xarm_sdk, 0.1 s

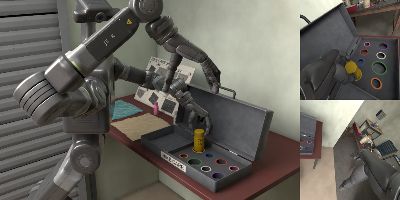R 316 -448 487, 0 0 -100, 100 0 0, 96, tips 15 -12 123, 21 106 124, 4 106 125, -13 107 122, -28 104 102. L 437 70 109, -5 -30 -95, -98 18 0, 37, tips 16 -20 124, 24 -72 125, 6 -72 125, -10 -43 56, -22 -42 51. Base. Camera 206 -1221 736, 1 94 -34, 100 -2 -2
right.set_servo_cartesian([315.9, -448.4, 486.8, 179.9, 0.1, 90.0])
right.set_gripper_position(850)
right.move_thumb(14.9, -12.0, 123.1)
right.move_index(21.1, 105.6, 124.2)
right.move_middle(3.9, 106.3, 125.3)
right.move_ring(-12.6, 106.7, 121.6)
right.move_little(-28.2, 104.4, 102.2)
left.set_servo_cartesian([436.7, 69.6, 108.7, -179.7, -17.4, -100.4])
left.set_gripper_position(327)
left.move_thumb(15.8, -19.7, 124.3)
left.move_index(24.1, -71.5, 125.0)
left.move_middle(6.0, -71.8, 125.3)
left.move_ring(-9.9, -42.8, 56.1)
left.move_little(-21.9, -41.9, 51.1)
base.move(0.0, 0.0, 0.0)

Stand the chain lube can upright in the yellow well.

right.set_servo_cartesian([315.7, -448.1, 487.0, 179.9, 0.0, 90.0])
left.set_servo_cartesian([436.7, 70.7, 100.2, -179.7, -17.5, -100.4])
left.set_gripper_position(196)
left.move_thumb(17.2, -37.7, 120.3)
left.move_index(22.9, -62.0, 123.0)
left.move_middle(5.5, -63.4, 122.0)
left.move_ring(-10.1, -42.3, 55.9)
left.move_little(-21.1, -41.1, 51.7)
